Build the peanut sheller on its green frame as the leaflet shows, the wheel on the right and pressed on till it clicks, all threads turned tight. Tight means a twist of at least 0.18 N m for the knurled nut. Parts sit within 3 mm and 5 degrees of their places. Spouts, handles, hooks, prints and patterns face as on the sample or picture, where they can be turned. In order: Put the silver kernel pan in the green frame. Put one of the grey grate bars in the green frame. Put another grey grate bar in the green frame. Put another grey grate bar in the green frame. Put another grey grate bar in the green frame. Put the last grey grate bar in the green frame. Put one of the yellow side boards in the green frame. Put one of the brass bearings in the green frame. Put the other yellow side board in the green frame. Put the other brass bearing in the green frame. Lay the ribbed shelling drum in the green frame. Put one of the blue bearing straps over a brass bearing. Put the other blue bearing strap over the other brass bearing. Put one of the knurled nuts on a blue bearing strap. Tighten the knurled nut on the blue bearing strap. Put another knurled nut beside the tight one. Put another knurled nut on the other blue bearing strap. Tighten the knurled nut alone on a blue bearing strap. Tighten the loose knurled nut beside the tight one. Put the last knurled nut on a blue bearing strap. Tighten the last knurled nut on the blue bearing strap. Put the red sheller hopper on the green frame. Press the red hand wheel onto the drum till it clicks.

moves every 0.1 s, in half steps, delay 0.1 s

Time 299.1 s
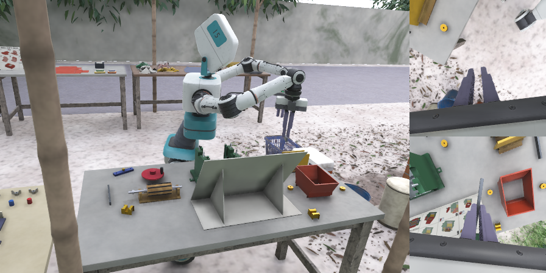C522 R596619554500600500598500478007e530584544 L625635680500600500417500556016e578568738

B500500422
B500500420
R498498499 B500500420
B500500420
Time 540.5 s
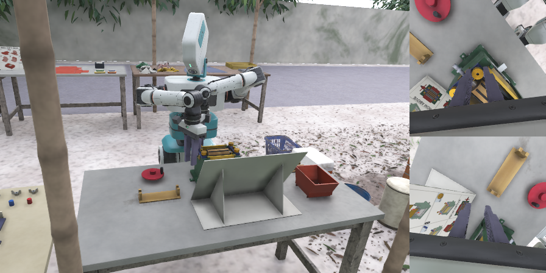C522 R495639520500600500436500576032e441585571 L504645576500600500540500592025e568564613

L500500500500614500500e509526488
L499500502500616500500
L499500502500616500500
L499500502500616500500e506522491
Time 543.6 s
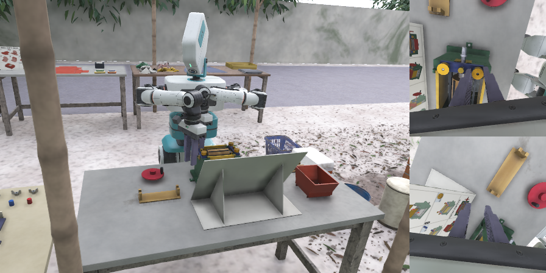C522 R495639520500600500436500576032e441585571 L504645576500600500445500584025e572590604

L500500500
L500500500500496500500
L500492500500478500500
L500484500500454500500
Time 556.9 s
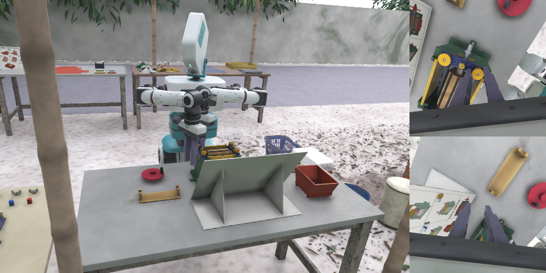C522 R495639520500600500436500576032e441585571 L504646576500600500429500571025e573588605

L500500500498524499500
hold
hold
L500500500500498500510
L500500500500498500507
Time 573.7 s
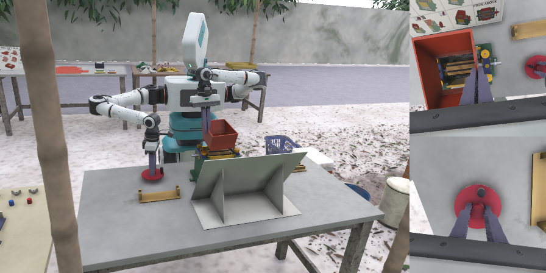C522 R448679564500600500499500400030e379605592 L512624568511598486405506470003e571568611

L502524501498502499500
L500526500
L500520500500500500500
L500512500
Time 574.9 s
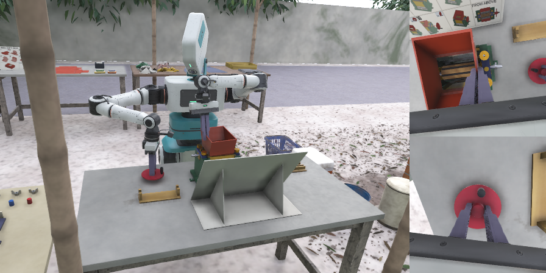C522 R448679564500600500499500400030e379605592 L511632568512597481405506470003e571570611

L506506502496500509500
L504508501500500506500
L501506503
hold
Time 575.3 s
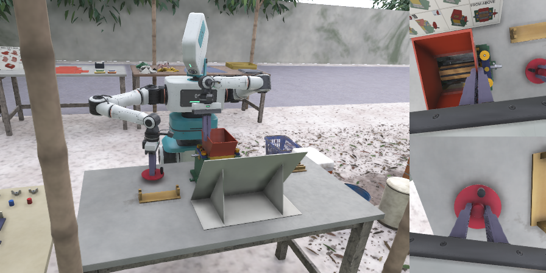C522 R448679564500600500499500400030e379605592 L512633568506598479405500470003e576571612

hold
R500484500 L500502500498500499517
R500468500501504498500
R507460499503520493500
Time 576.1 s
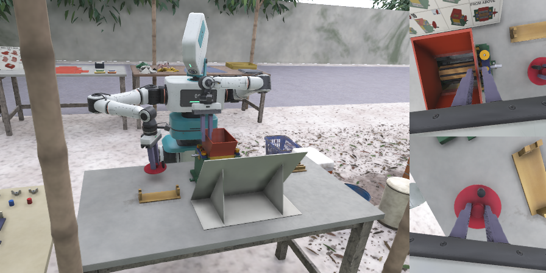C522 R452669564513599505469508405030e377603594 L512634569506598479405500470020e577572612

R525478497520558478500
R526478495522558478500e488496514
R526478495525556480500e491496512 L502496501
R525476497529554481500e492498510 L502484501
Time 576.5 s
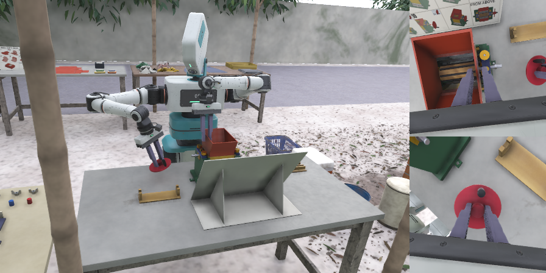C522 R458664563533594510434530431030e374603597 L512634569506598479405500470020e577572612

R525476497531554482500 L500468500
R525476497533552481500 L500454500
R523476496535550482500 L498442499
R523476496539548483500 L498426499496500505500
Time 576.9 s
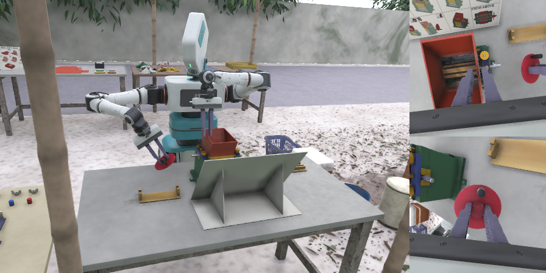C522 R464659562551585516420553473030e372603600 L512626568506598479405500470020e576569613

R523474496541546484500 L498410499494502509500e504466521
R525474497543546485500 L499398497494502510500e503460525
R523474496546544486500 L496394499493502512500e499462525
R523476496548540487500 L494394498493502512500e497466525
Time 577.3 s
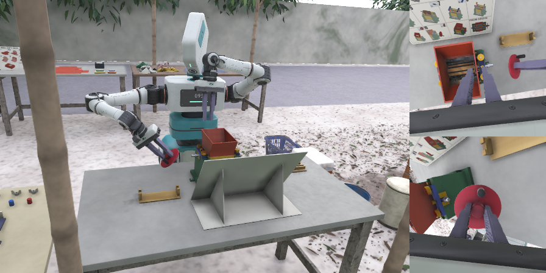C522 R469654561567571521426563521030e371604601 L511605568500597475404492472020e576562617

R523476496550538488500 L497396497491500512500e491466522
R523474496552536488500 L496406499492500510500e490470520
R521472496553534487500 L497420501494502509500e489474517
R521474496555530487500 L499442497495502507500
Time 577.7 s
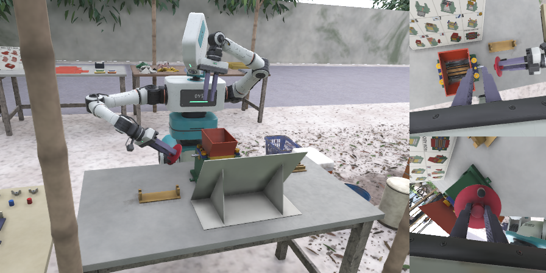C522 R474648561579556525444551565030e372606600 L511583568491595469405482473020e574554622

R522474494556528488500 L499464497
R523474496558524489500 L498484499499500502500
R520478497558522491500
R517494496546516493500
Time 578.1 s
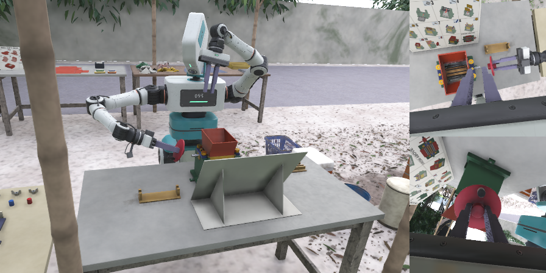C522 R479643559589537528463519591030e373608599 L510576568488594468406479474020e572551623

R512512498535510494500
R505524498519506495500
R502526501
R500514500
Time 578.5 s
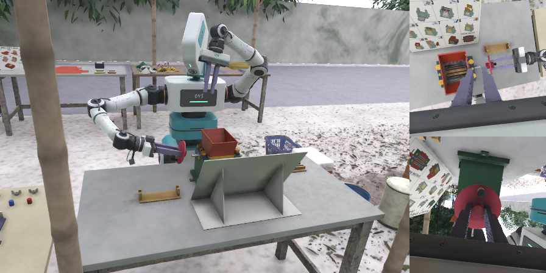C522 R481646559592527529470500595030e374611598 L510576568488594468406479474020e573551623

R500502500
hold
R499498502500500500500
hold
R500500500
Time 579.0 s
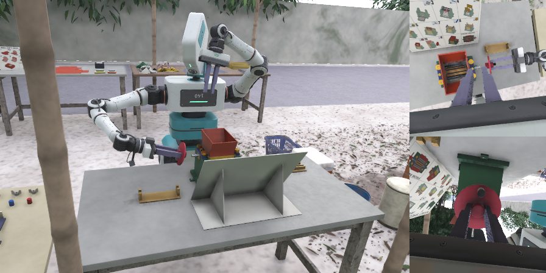C522 R481648559592528529470500595030e375611598 L510576568488594468406479474020e573551623

R508500501
R516502504
R519502507
R522502509500498500500e509494488
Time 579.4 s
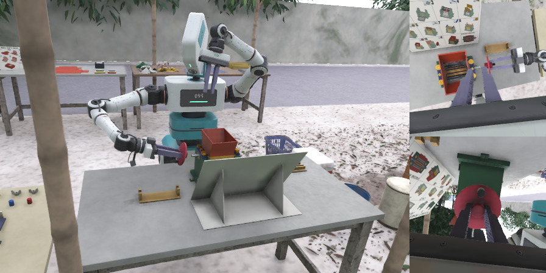C522 R483648559592528528470500595030e375612597 L510576568488594468406479474020e573551623

R522502509e509496488
R521500506500500500500
R517498505
R515498506
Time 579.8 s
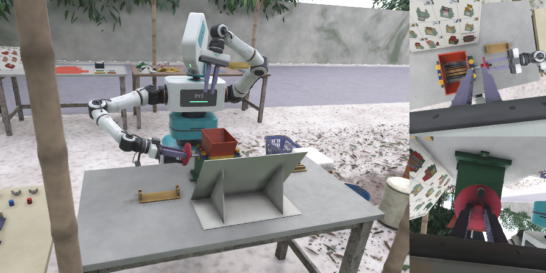C522 R488649561591528529470500595030e377611595 L510576568488594468406479474020e573552623

R509506504
R507510503501500496500
R507510503506500485500
R503506503509500471500
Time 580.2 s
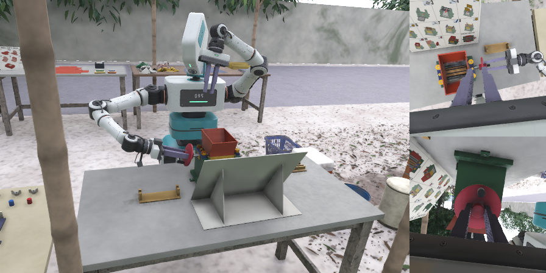C522 R490650562592527529470500595030e377612594 L510576568488594468406479474020e573551623

R501506503510500465500
R502504501508500469500
R501500498506500481500
R500498500
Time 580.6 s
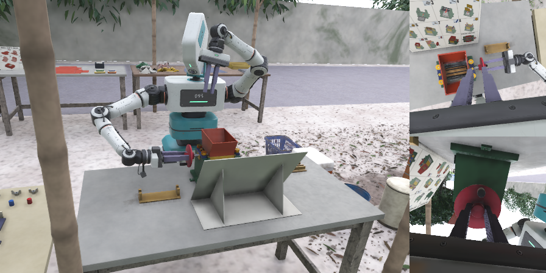C522 R491652562595504530470500595030e380621594 L510576568488594468406479474020e573551623

hold
hold
R500498500
hold
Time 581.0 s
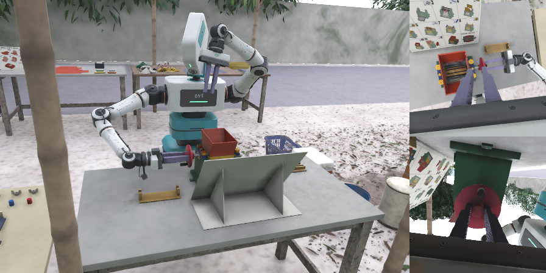C522 R491652562595501530470500595030e381622594 L510576568488594468406479474020e573551623

R504498501
R511498504
R519498507
R519498506
R520498508
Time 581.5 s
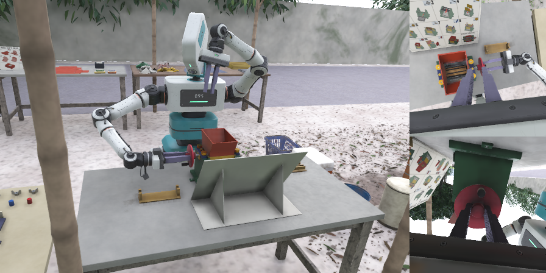C522 R492652562595501530470500595030e381622593 L510576568488594468406479474020e573551623

R526498510
R530498512
R535496514
R537496515
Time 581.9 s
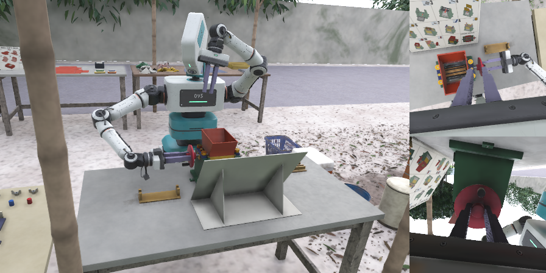C522 R493652562595500530470500595030e381623593 L509576567488594468406480474020e572551623

R540496514 L510500502
hold
hold
R533496513
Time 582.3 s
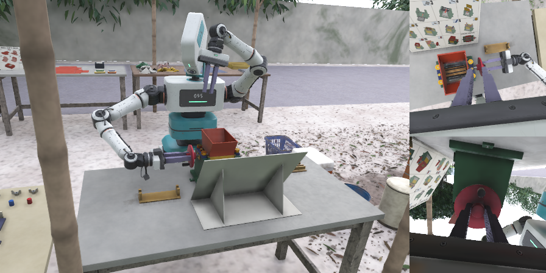C522 R493652562595500530470500595030e382623593 L510576567489594468406480474020e573552623

R520496510 L504500501
R510496506
R500496504 L504498501
R493498501
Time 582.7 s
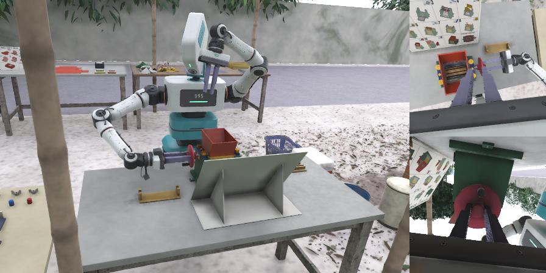C522 R493652562595500530470500595030e381623593 L510576568488594468406480474020e573552623

R486498499 L500500500
R484498496
R488498497
hold
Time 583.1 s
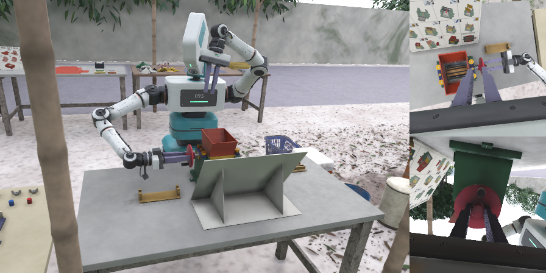C522 R492652562595501530470500595030e381622594 L511576568488594468406479474020e573552623

hold
R496498500
R502500501500498500517
R506500502
L502500501
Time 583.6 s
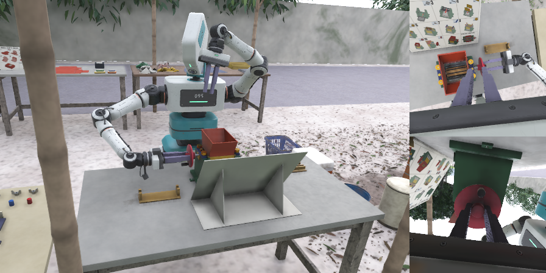C522 R492652562595501530470500595030e381622594 L510576567488594468406479474020e572552623

hold
R498502499
R488502497
R477502493
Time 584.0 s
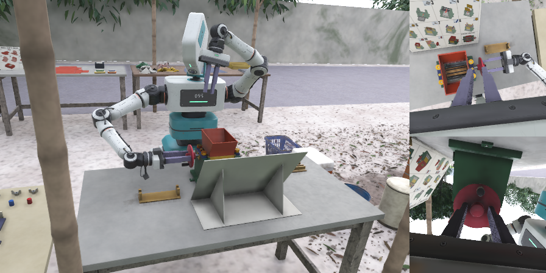C522 R492651563595501531469500595047e381622594 L510576567488594468406479474020e573552623

R460500488
R448498486
R444492484
R448480484
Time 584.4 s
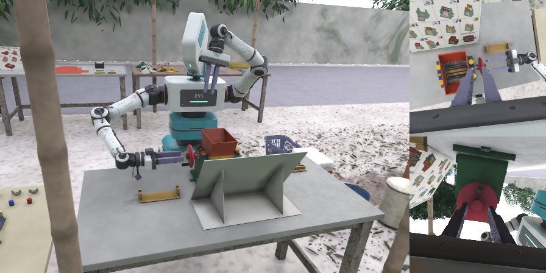C522 R482651560595501530470500595047e379621595 L510576568488594468406479474020e573552623

R458466486
R471458491
R483466495
R490478498
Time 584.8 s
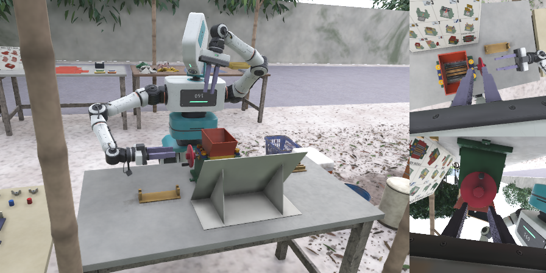C522 R474644557595501530470500595047e376618598 L510576568488594468406479474020e573552623

R494488500
hold
hold
hold
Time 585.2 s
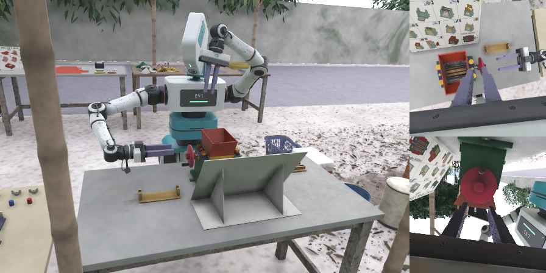C522 R473641557595501530470500595047e375616599 L510576568488594468406479474020e573552623

hold
hold
hold
hold
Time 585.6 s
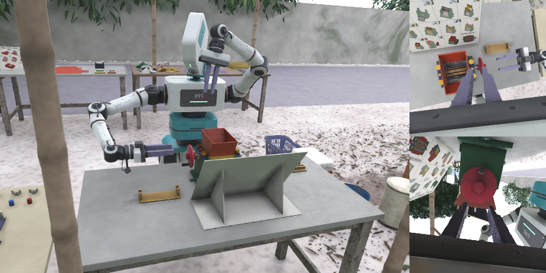C522 R473642557595501530470500595047e375616599 L510576568488594468406479474020e573552623

hold
hold
hold
hold
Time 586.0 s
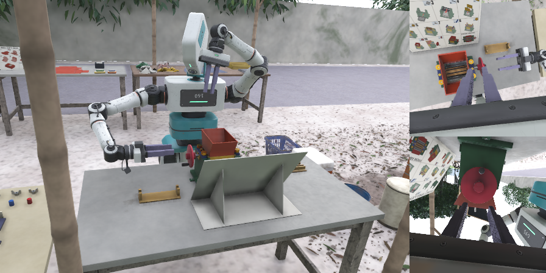C522 R473642557595501530470500595047e375616599 L510576568488594468406479474020e573552623

done
